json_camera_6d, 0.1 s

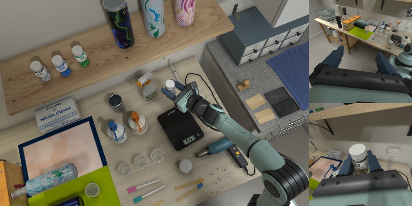R 57 -63 1016, -66 -47 58, 69 -68 24, 41. L 289 785 528, -71 -32 62, 64 -66 39, 94. Camera 1290, -7 -41 -91
{"right": {"position": [0.057, -0.063, 1.016], "rotation": [-0.278, -0.561, -0.779, 0.693, -0.679, 0.242], "gripper": 0.041}, "left": {"position": [0.289, 0.785, 0.528], "rotation": [-0.286, -0.677, -0.677, 0.639, -0.662, 0.392], "gripper": 0.094}}

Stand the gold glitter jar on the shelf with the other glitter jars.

{"right": {"position": [0.049, -0.083, 0.981], "rotation": [-0.271, -0.562, -0.782, 0.709, -0.666, 0.233], "gripper": 0.037}, "left": {"position": [0.289, 0.784, 0.528], "rotation": [-0.288, -0.677, -0.677, 0.640, -0.662, 0.390], "gripper": 0.094}}
